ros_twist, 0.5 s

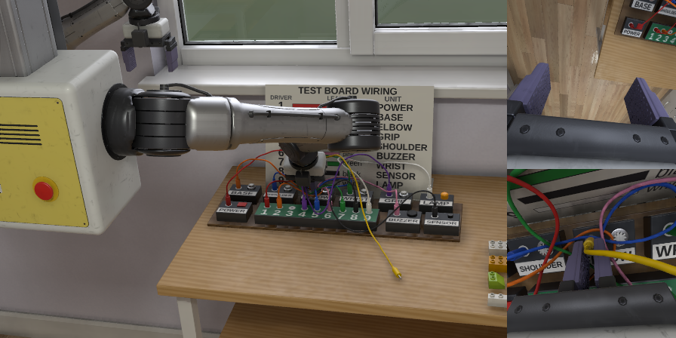R 581 -346 61, 43 0 -90, 1 -100 0, 10. L 507 -7 399, 0 0 -100, 0 -100 0, 94. Base. Camera -1072 -758 974, 85 28 -45, 27 -96 -9

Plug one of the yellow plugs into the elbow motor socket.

right_twist: {linear: {x: -0.005, y: 0.001, z: -0.016}, angular: {x: -0.01, y: 0.14, z: -0.01}}
right_gripper: {position: 0.000}
left_twist: {linear: {x: 0.000, y: 0.000, z: 0.000}, angular: {x: 0.00, y: 0.00, z: 0.00}}
left_gripper: {position: 0.094}
cmd_vel: {linear: {x: 0.000, y: 0.000}, angular: {z: 0.000}}
